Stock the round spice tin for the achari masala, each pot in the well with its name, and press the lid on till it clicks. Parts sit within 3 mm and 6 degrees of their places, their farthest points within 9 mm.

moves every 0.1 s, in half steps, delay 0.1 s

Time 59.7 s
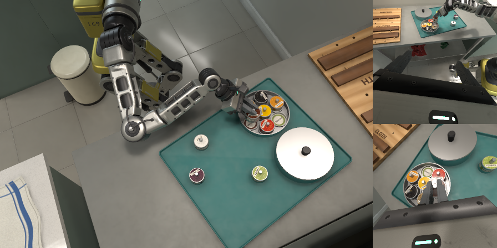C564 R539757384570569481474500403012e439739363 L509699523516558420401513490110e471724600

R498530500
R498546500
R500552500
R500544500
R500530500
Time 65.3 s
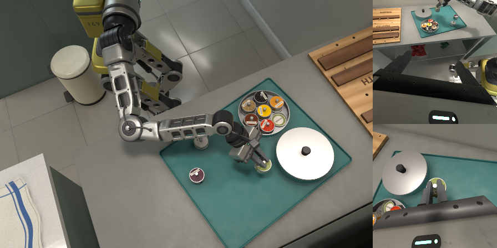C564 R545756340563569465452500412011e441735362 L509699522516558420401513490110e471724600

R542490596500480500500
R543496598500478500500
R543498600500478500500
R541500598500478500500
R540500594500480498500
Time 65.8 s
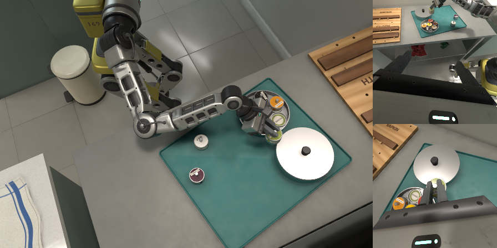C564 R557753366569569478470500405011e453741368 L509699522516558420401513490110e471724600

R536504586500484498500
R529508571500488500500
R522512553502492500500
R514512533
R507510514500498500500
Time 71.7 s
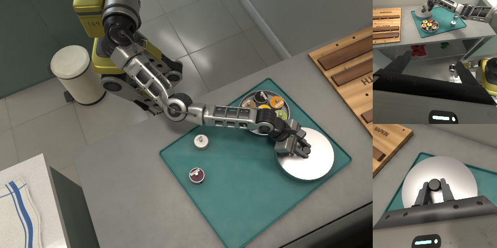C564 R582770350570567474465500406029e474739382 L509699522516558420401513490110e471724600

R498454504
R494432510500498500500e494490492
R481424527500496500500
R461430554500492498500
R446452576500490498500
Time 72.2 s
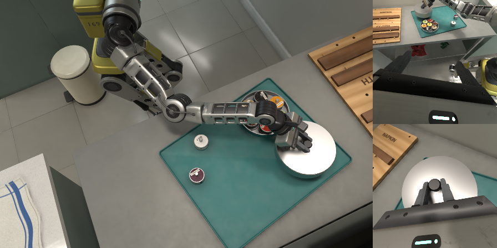C564 R579756354570567476467500405029e470738378 L509699522516558420401513490110e471724600

R438476587500488500500
R438492591500486500500
R436498593500486500500
R438502591500488500500
R440502585502490500500
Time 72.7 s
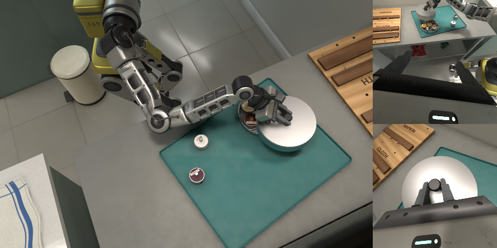C564 R562751377573567483478500402029e456743371 L509699522516558420401513490110e471724600

R449504572502492500500
R461508556
R474510537500496500500
R487510519
R496506508
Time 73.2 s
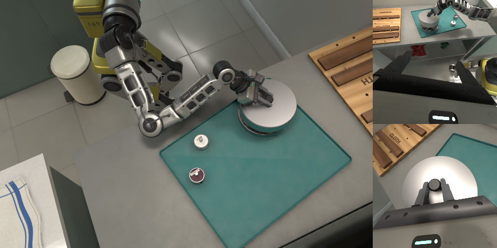C564 R552753392574567488483500401029e452744369 L509699522516558420401513490110e471724600

hold
hold
hold
R498512500
R498526500
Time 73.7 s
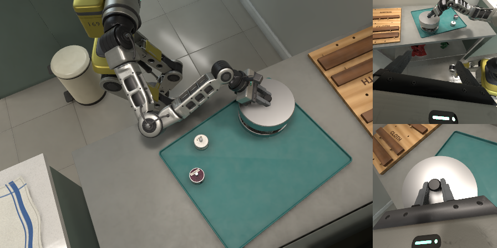C564 R551755393574567488484500401029e451745369 L509699523516558420401513490110e471724600

R500538498
R500540500
R500534500
R498522500
R498516500
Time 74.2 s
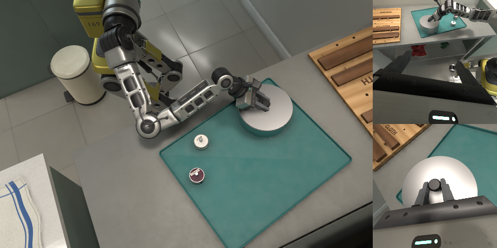C564 R551765393573567488484500401029e448748370 L509699522516558420401513490110e471724600

R500512500
R500506500
hold
hold
R500512500
R500522500
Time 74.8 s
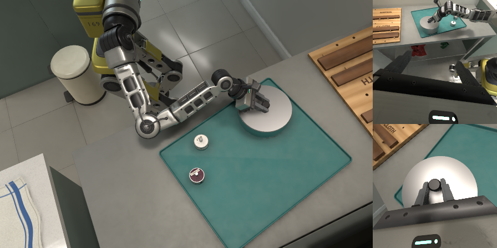C564 R551766393574566488484500401029e448748370 L509699523516558420401513490110e471724600

R500532500
R498540500
R498550500
R498556500
R498562500
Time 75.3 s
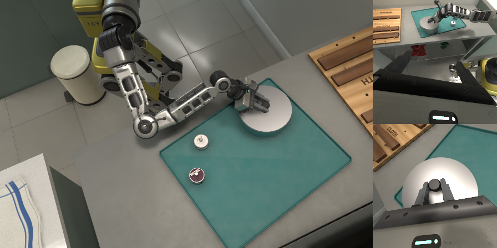C564 R552766393577562487484500401029e446749370 L508699523516558420401514490110e471724600

R498566500
R498566500
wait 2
R498550500
R498536500
R498522500
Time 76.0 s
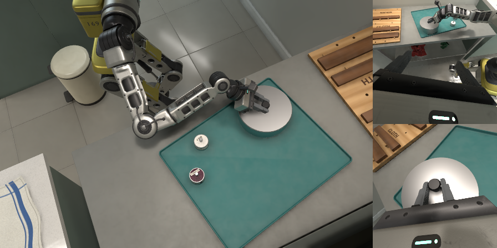C564 R552766393578562487484500401029e446750370 L508699523516558420401513490110e471725600

R498508500
R498500500
R500496500
R500494500
hold
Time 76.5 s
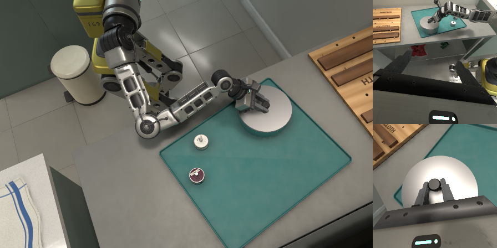C564 R551766393573567488484500401029e448749370 L509699522516558420401513490110e471724600

R500492500
hold
hold
R500494500500500500523
hold
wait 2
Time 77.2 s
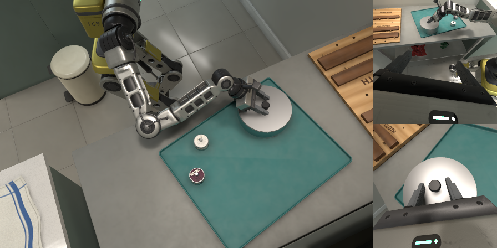C564 R552765393573567488484500401052e448748370 L509699523516558420401513490110e471724600

R498496500
R500478500
R494454500
R482432503
R460422506
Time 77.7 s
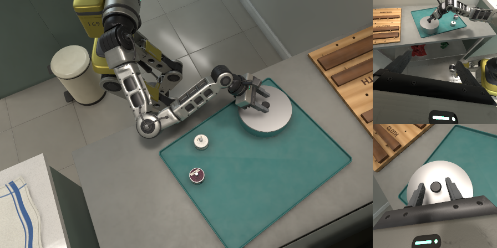C564 R550756393573567488484500401052e450745369 L509699522516558420401513490110e471724600

R437426511
R431438511
R437450511
R452462508
R468476506
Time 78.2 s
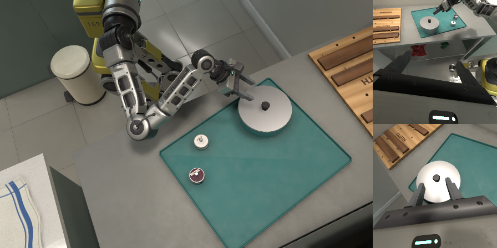C564 R534740396573567488484500401052e443736363 L509699523516558420401513490110e471724600

R482488503
hold
R498500500
hold
hold
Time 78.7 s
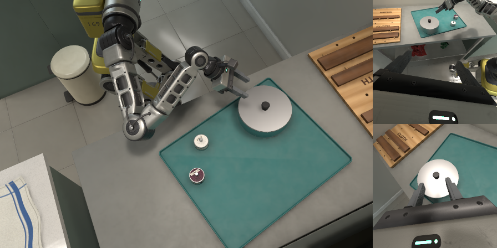C564 R532738396573567488484500401052e442735362 L509699523516558420401513490110e471724600

hold
hold
hold
hold
hold
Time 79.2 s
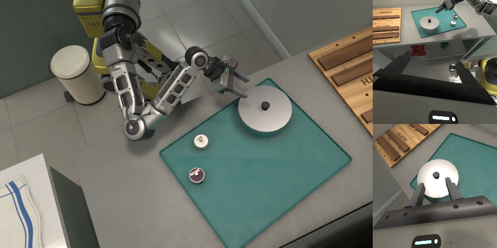C564 R532738396573567488484500401052e442735362 L509699523516558420401513490110e471724600

done
